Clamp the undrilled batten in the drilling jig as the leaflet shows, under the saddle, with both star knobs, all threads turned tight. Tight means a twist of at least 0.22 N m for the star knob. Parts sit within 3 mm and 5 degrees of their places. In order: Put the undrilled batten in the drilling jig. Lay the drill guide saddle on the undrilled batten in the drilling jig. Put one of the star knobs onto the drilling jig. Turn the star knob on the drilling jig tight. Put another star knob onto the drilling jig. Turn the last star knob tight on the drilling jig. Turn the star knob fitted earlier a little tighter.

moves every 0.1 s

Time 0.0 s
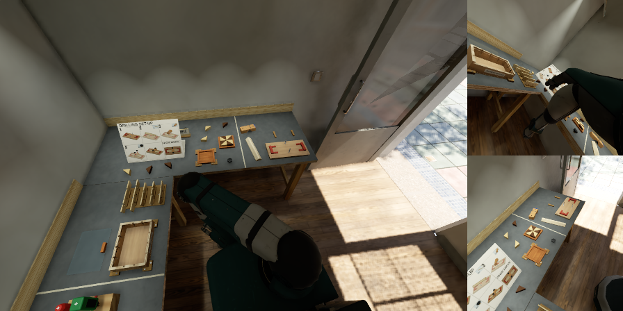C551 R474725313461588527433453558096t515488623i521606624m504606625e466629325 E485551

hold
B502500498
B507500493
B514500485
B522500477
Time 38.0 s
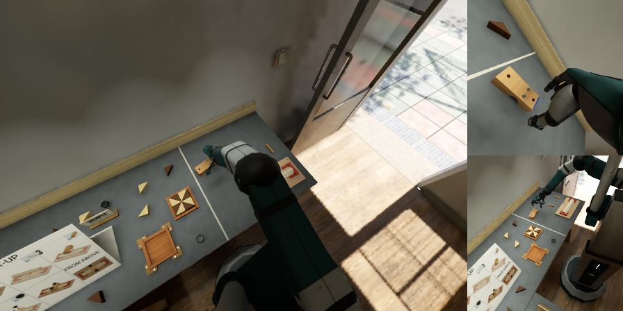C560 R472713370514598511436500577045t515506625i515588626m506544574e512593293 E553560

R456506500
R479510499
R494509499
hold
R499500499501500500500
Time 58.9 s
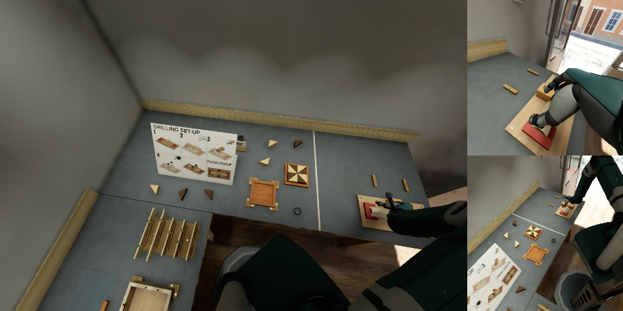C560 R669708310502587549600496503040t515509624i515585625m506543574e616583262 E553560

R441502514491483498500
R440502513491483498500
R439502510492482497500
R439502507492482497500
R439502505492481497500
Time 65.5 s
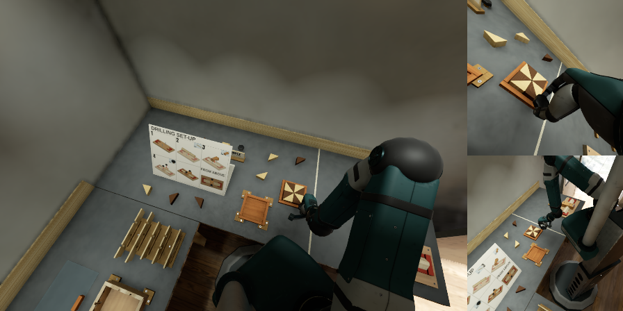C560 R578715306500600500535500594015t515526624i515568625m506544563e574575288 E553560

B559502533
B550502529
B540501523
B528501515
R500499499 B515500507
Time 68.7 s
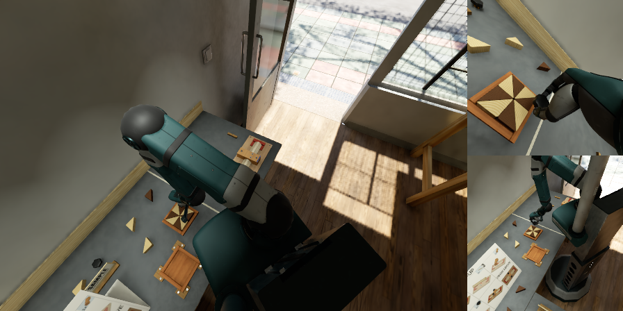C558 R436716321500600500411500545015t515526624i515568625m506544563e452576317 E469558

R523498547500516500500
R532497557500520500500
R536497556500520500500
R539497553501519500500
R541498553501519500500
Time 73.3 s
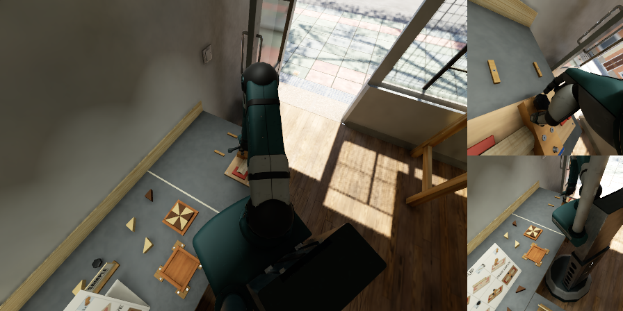C558 R510718402501600500493500600035t515513624i515581625m506544571e516578360 E469558

Rm500500504
hold
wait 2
R501500501
R501500500500501501500
R501500496
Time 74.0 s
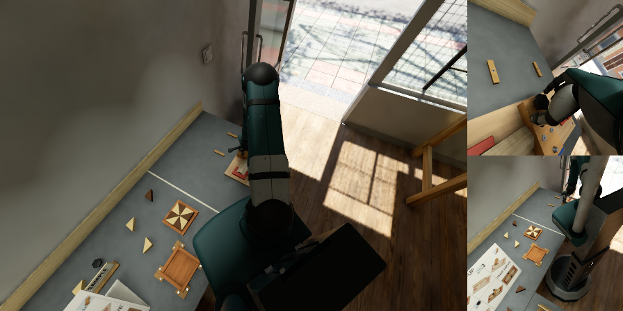C558 R510718401500600500494500600035t515512624i515581625m506544574e516578360 E469558

R500500494500501501500
R500499493
R505500492499501500500
R514500489499503500500
R516500485500504500500
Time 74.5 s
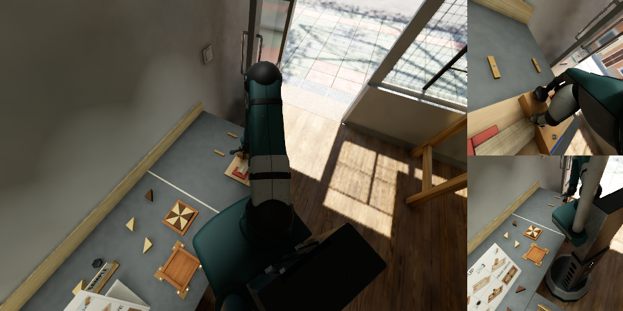C558 R514718397500600500498500600037t515512624i515584625m506544574e518577359 E469558

R510501478i500497500
R499501476500499500500i500495500
R488501478500497500500i501493500
R480501488500495500500
R473501501499493500500i503496500
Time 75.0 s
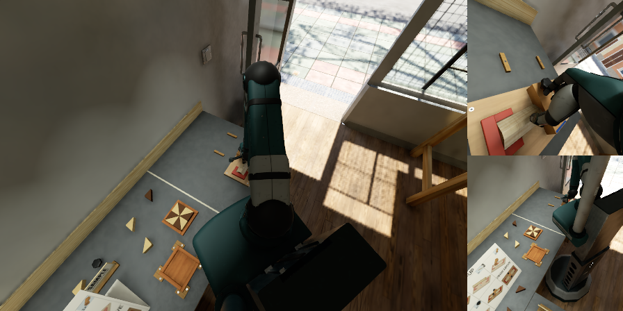C558 R510718388500600500495500600032t515512624i514576625m506544574e516577360 E469558

R477501514499494499500i503501501
R487501524i502505501
R499501526500500500500i500508501
R510501522500503500500i499510500
R519500512500505500500i499511500
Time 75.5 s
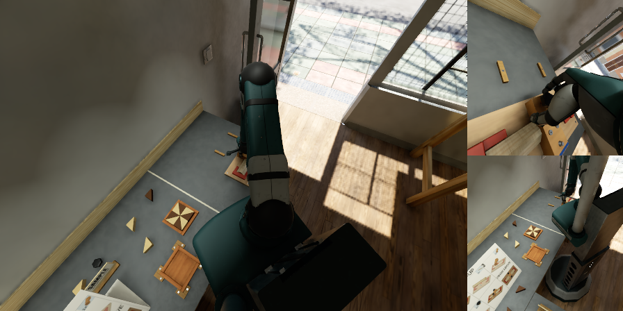C558 R509718398500600500494500600035t515513624i517581626m506544574e515578359 E469558

R525501499500506500500i498507500
R521500488500505500500
R511500478i498498500
R499500477500500500500i498497500
R489501479500497500500i499493500
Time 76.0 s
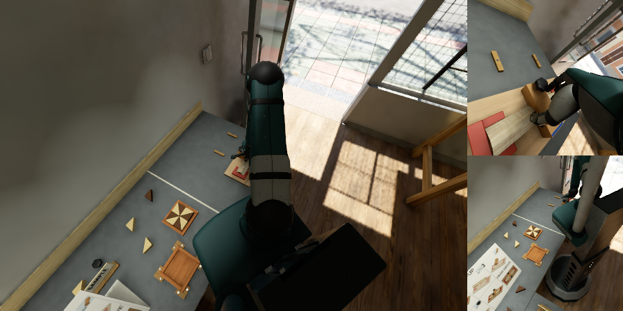C558 R514718390500600500499500600040t515512624i512590625m506544574e519577359 E469558

R481501487500495500500i502490500
R473501499500493499500i503490500
R472501513500493499500i503496500
R482502524i502504501
R498502526499499500500i501508501
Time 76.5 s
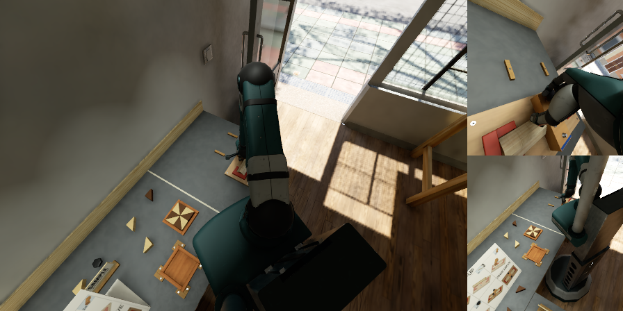C558 R506718394500600500491500600031t515513624i517573625m506544574e514577359 E469558

R510501523499503500500i499510501
R518500514500505500500i498510501
R525500501500506500500i498507500
R522500489500505500500i498503500
R513500479i498499500
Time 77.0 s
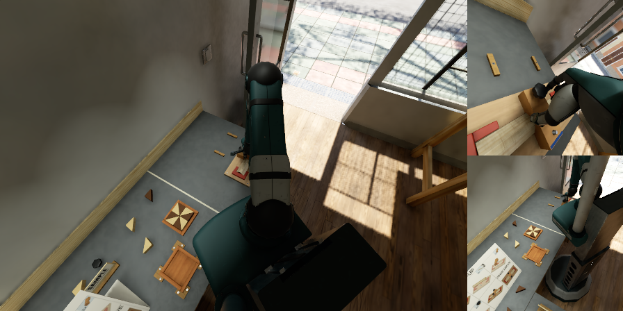C558 R515718395500600500499500600038t515513624i515588626m506544574e518578360 E469558

R501500476500500500500i498495500
R489500479500497500500i499494500
R481501487500495500500i502492500
R474501499500493500500i503492500
R474502513500493499500
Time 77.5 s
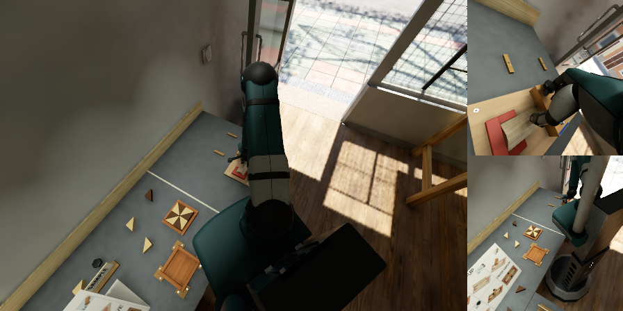C558 R509718389500600500493500600031t515512624i515574625m506544574e516577360 E469558

R483502524i502504500
R497501526499499500500i501508501
R509501524500503500500i499511501
R518500515500505500500i498511501
R525500503500506500500i497509500
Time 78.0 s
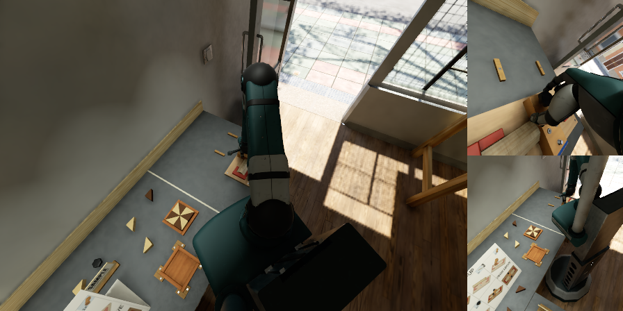C558 R511719398500600500495500600037t515513624i516585626m506544574e516578360 E469558

R522500490500505500500i498503499
R513500480500503500500i498499499
R501500477i499497500
R491500479500497500500i500493500
R482500486500495500500i502490501
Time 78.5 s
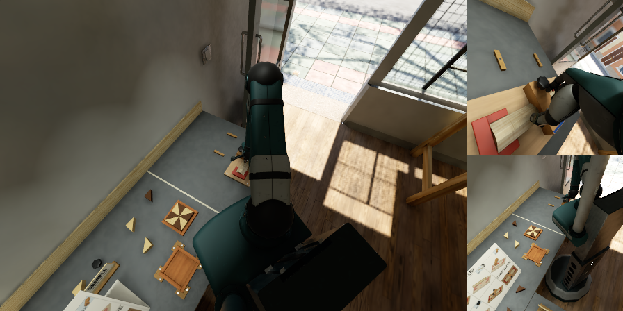C558 R513719388500600500498500600037t515512624i512586625m506544574e518578359 E469558

R474501497500493500500i504489501
R473502511500493499500i503496501
R482502523i502502501
R496501526499499500500i501506501
R508501524499502500500i500510500
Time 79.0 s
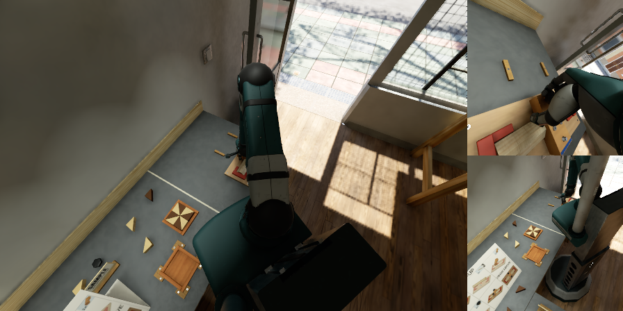C558 R507719395500600500491500600031t515513624i518572626m506544574e514578360 E469558

R517500516500505500500i499511500
R525500504500506500500i498510500
R520498499500504500500i498504500
R505494503500501500500i498500500
R494490505500499500500i497497500
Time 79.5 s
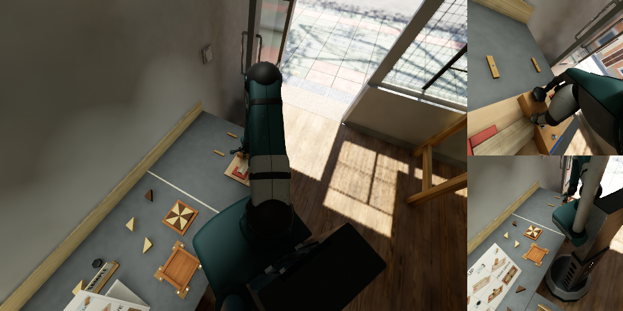C558 R513717399500600500497500600037t515512624i516586626m506544574e518577360 E469558

R494485502i498496500
R497482497500499500500i500496500
R497481495
R496484496500499500500
R497489498
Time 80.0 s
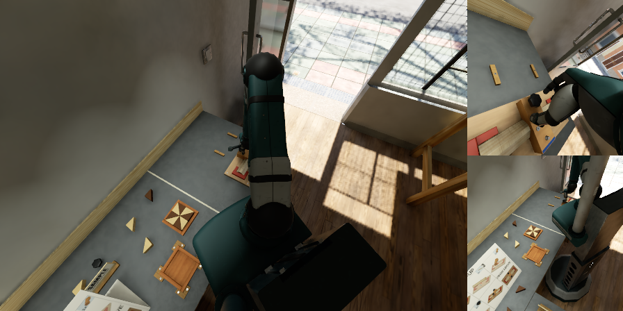C558 R511708397500600500495500600035t515512624i515581626m506544574e517569355 E469558

R499495499
R500498500
hold
hold
hold
R479501484500494499500
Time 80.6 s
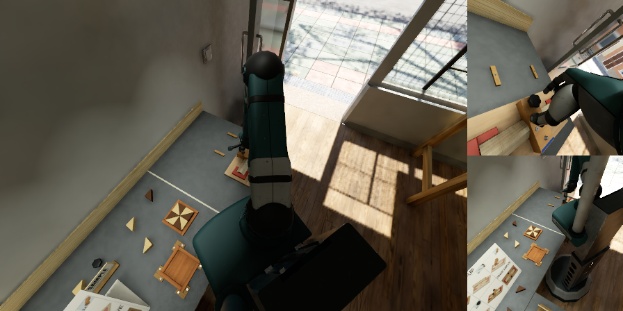C558 R510708397500600500494500600035t515512624i515581626m506544574e516568354 E469558

R459502467500487499500t500504500i500495500m500500499
R449503460501484499500t500499500i499500500m500500501
R448504459500483499500t500504500i500496500m500500499
R448504459500482499500t500499500i500501500m500500501
R447503459500481499500i500501500
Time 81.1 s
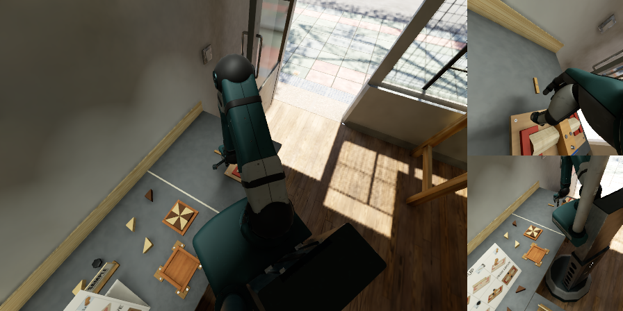C558 R484709376502600501464500593032t515514624i515579626m506544574e498568351 E469558

R446503459500480499500
R446503459500480500500
R447503458501480500500
R446503458501479500500
R446503458500479500500
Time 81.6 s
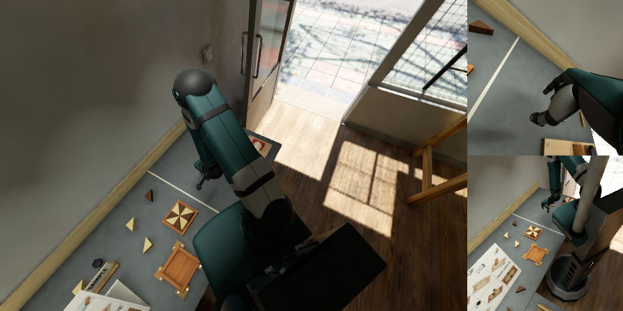C558 R458711355503600504432500574033t515513624i515580626m506544575e476570341 E469558

R446503457500479499500
R447503457500479500500
R446503457501480500500
R447503457501480500500
R447503456501481500500
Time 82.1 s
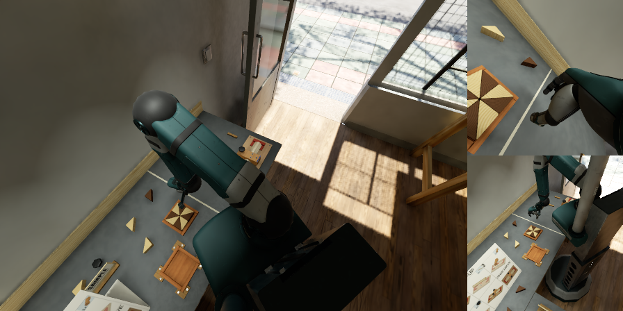C558 R431712334503600507410500544034t515513624i515580626m506544575e458571323 E469558

R447503456500482500500
R447503457500483500500
R447503457501484500500
R448502456501485500500
R448502456501485501500
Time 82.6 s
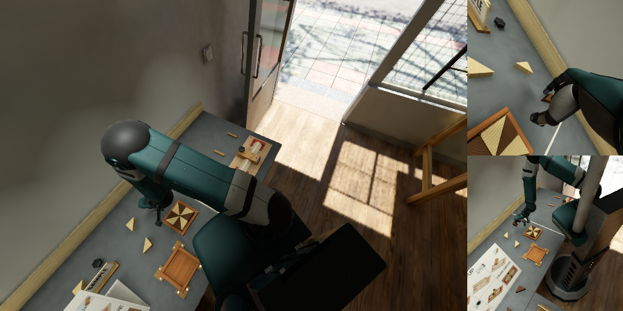C558 R404714313502600509401500515034t515513624i515580626m506544575e448574305 E469558

R449502457501486501500
R449503457501487500500
R448503457500488500500
R449503457501489501500
R450502458501490501500
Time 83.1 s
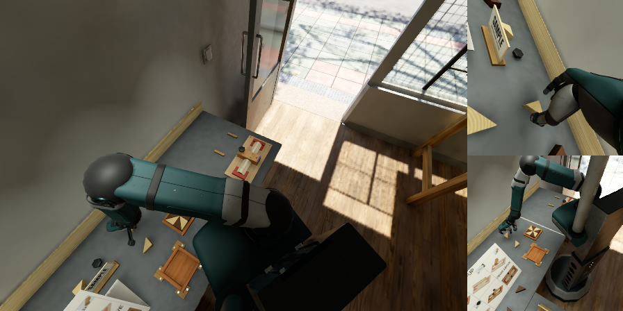C558 R377716291499599511400500493034t515513624i515580626m506544575e441581290 E469558

R450502458501490501500
R450503458501491501500
R453505455501491501500
R458507454500491501500
R467509458500493501500
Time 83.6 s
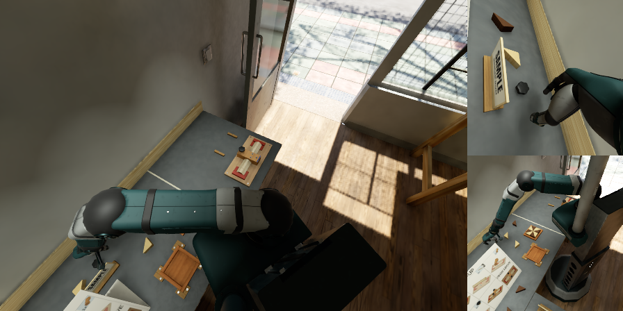C558 R353719269497599513403501476034t515513624i515580626m506544575e437595278 E469558

R477510465500495501500
R487507477500496501500
R494503488
R498501495
hold
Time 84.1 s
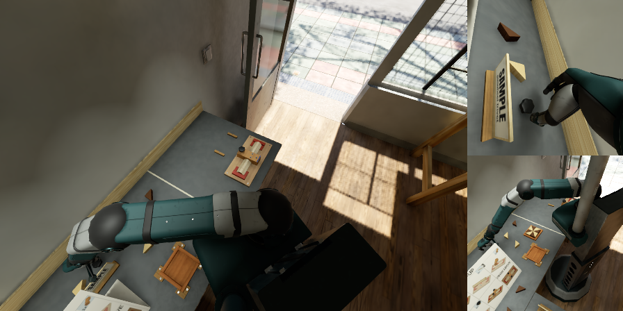C558 R348721260496599512404500472034t515513624i515580626m506544575e436604272 E469558

R500500500
hold
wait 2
R502513499t500501500i500499500
R503524498499501499500t500505500i500494500m500500499
R503526498t500503500i500497500m499500500
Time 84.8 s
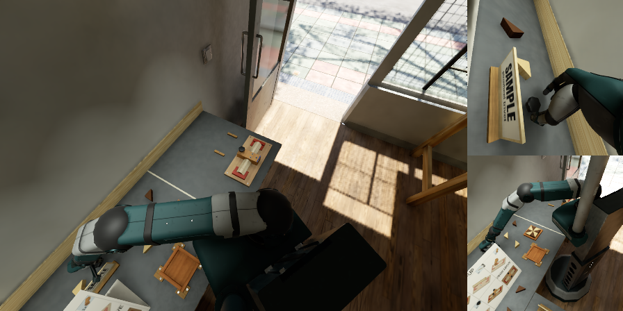C558 R348728260497599512404501473030t515516624i515577626m506544574e436609272 E469558

R501518499t500507499i500493499m500500499
R500511500t500501500i500501500m500500501
R500506500t500499500m500500501
hold
hold
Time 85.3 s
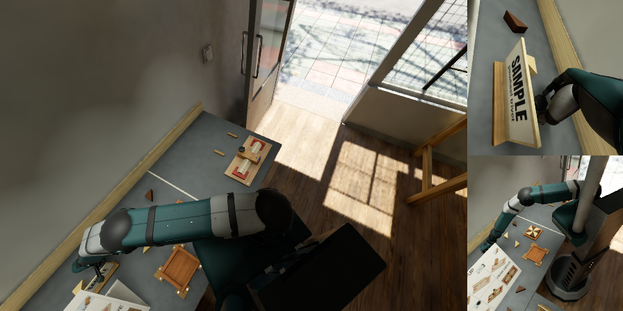C558 R348732259497599512404500473029t515517624i515577626m506544575e435614272 E469558

Rm500500499
hold
Rt500505501i500494500
hold
Rt500505500i500494500
Rt500505500i500494500
Rt500506500i500494500
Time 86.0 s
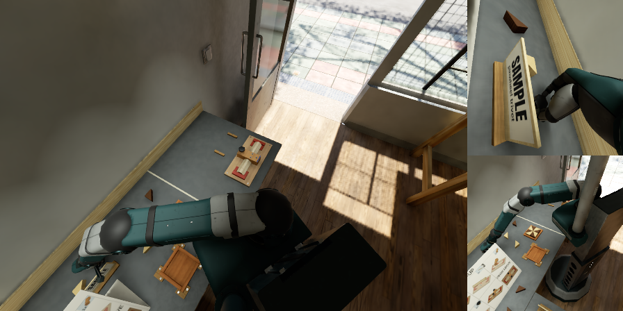C558 R348732259497599512404500473019t515522625i515570626m506543574e435614272 E469558

Rt500505500i500493500
Rt500504499i500495499
Rt501510497i502488496m500500498
Rt501517495i502482494m500500497
Rt501520494i502482494m500500497
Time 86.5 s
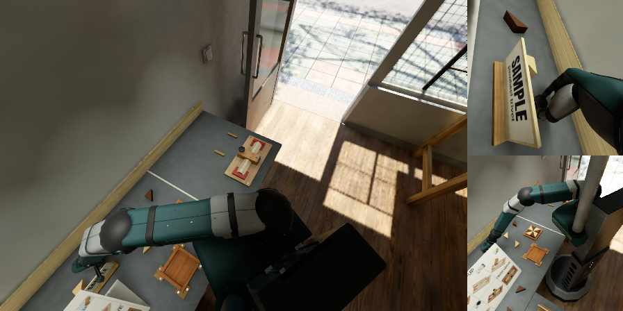C558 R349732259497599512404500473016t515524624i515566625m506544572e435614272 E469558

Rm500500497
Ri503482495m500500497
Rm500500497
hold
Ri503481494m500500497
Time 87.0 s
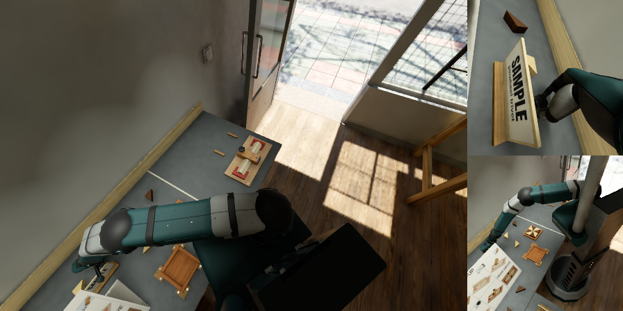C558 R348732259497599512404500473015t515525624i515567626m506544567e435614272 E469558

hold
R500498501t502518495m500500497
R500489502
R501478504m500501498
R509469511500502500500
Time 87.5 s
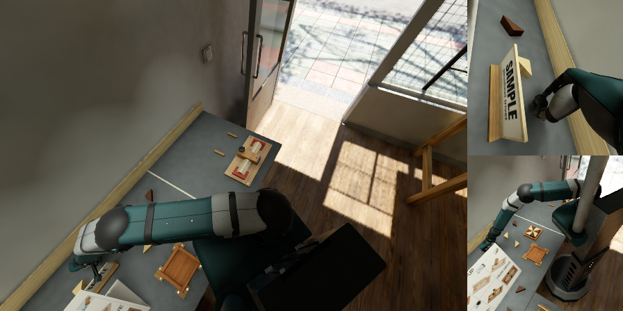C558 R349728260497599512404500473016t515525624i515567625m506544564e436609272 E469558

R520467519500503500500
R535474527500504500500
R547485532500505500500
R552491535500506499500
R552492536500506499500
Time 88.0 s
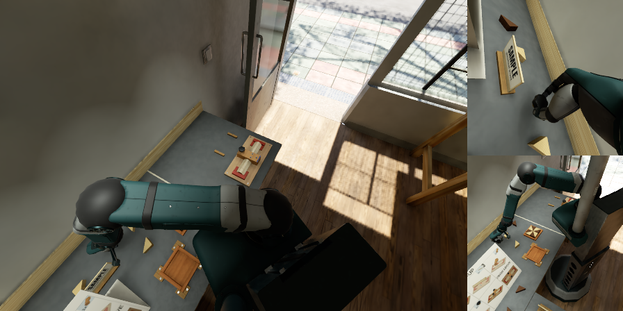C558 R370716276497599512402499482016t515525624i515567625m506545563e439587279 E469558

R552492536500507499500
R552493536500508499500
R552494537500508499500
R552495538500509499500
R553497538500510499500
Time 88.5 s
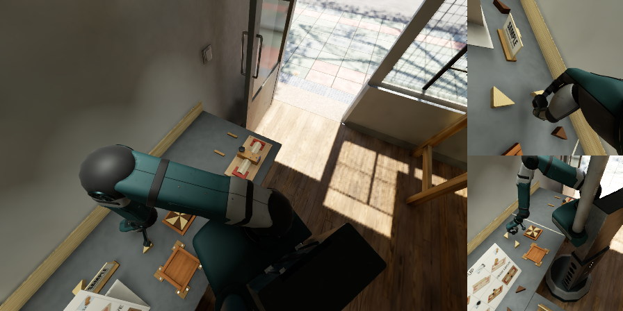C558 R397712294499599511400499497016t515525624i515567625m506545563e445574290 E469558

R553498538500510499500
R552499539500511499500
R551500539500512499500
R551500539500513500500
R552500540501514500500
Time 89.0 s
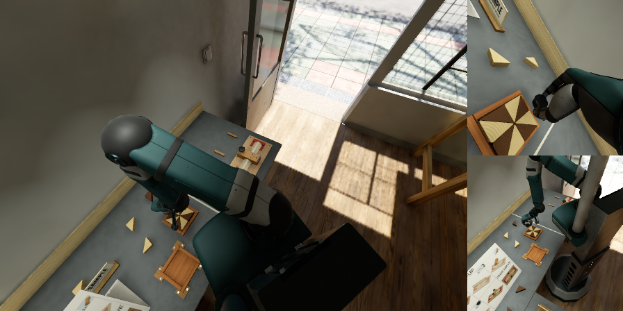C558 R425711313502599511402499519016t515525624i515567625m506545563e450571305 E469558

R553501540500516499500
R552501540500517499500
R552500540500518500500
R553500540501519500500
R553501540501520499500
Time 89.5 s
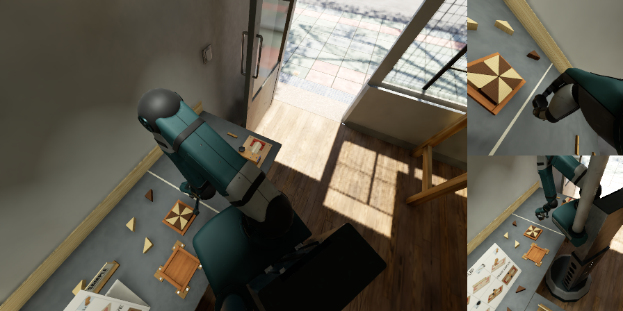C558 R452711333505599510413500549016t515525624i515567625m506545563e460572326 E469558

R554501540500521499500
R554501540500522499500
R554501540501522499500
R554500540501522499500
R555500540500522499500
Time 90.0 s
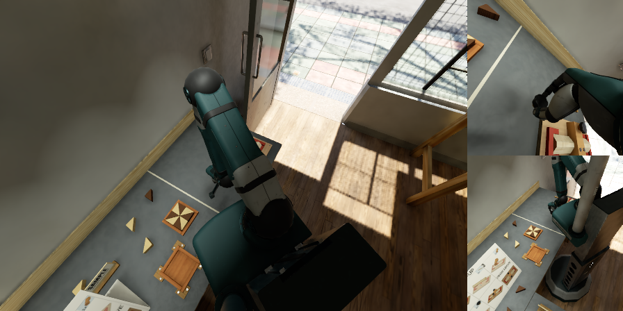C558 R479712353509599507439500579016t515525624i515567625m506545563e481573347 E469558

R554500539500522500500
R554500539501521500500
R555501539501520499500
R556501539500519499500
R556500539500518499500
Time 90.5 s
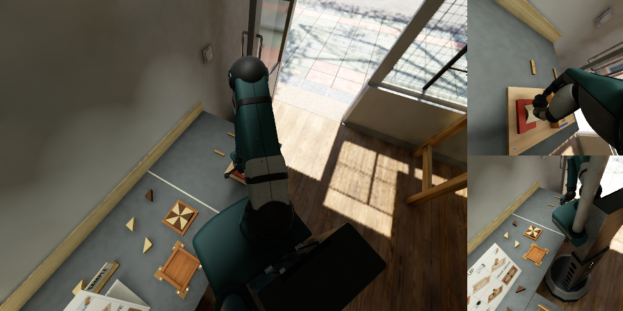C558 R506712372511599503472500596016t515525624i515567625m506545563e508572356 E469558

R555500539500517499500
R555500539501516499500
R553500537501514499500
R540499527500510499500t500518495
R524499515500505499500
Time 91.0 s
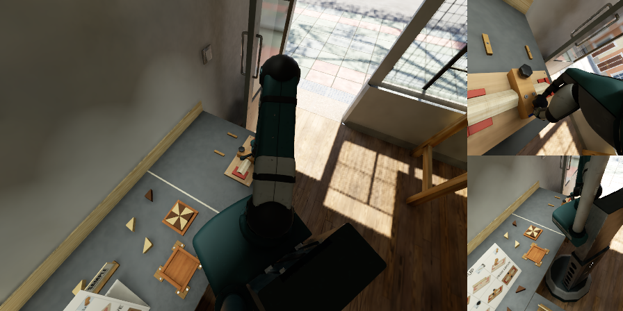C558 R529712389511599500495501600016t515525624i515567625m506545563e527571356 E469558

R511500507
hold
R502500501500501500500
hold
hold
hold
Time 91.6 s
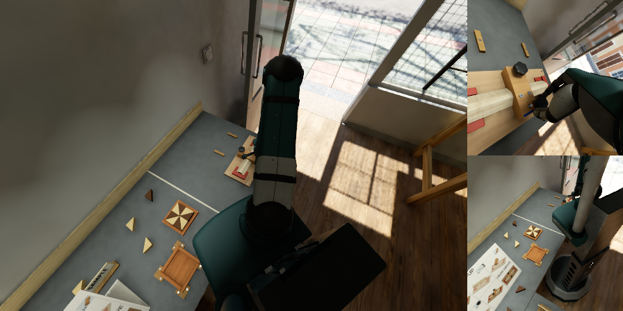C558 R531712390512599500496500600016t514525624i515567625m506545563e529571356 E469558

hold
R500503500501499500500
R499506500501499499500
R499508500
R500508500
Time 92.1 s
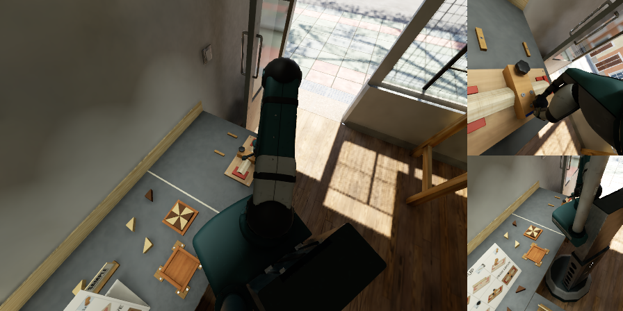C558 R531714390512599501495500600016t514525624i515567625m506545563e529573357 E469558

R500507500
R500507500
R500506499t502518496
R500503500
R500501500
hold
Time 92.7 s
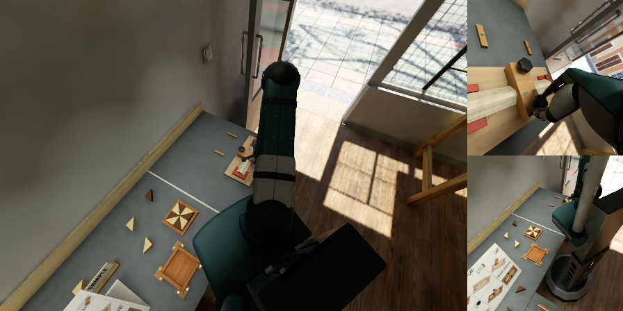C558 R531717390512599501495499600016t515525624i515567625m506545563e529576359 E469558

hold
Rt501510498i501491498
Rt500501500i500500501
Rt500498500i500502500
Rt500496500i500504500
Rt500490500i500510499m500499503
Rt500488500i500513500m500499506
Rt500492500i500509500m500499507
Rt501497500m500500506
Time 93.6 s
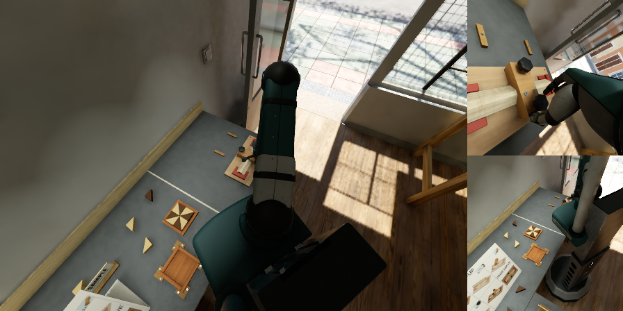C558 R531717390512599501495499600035t514512625i515581626m506543569e529577359 E469558

Rm500500505
hold
hold
Rm500500501
R500500500500503502500
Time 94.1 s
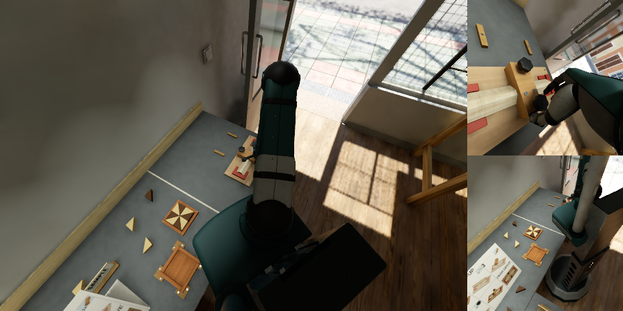C558 R531717390512599501496499600035t515512625i515581626m506543574e529577359 E469558

R501500500500508505500
R502500499500511508500
R501500496500512508500
R500500494500509506500
R500500493500505503500
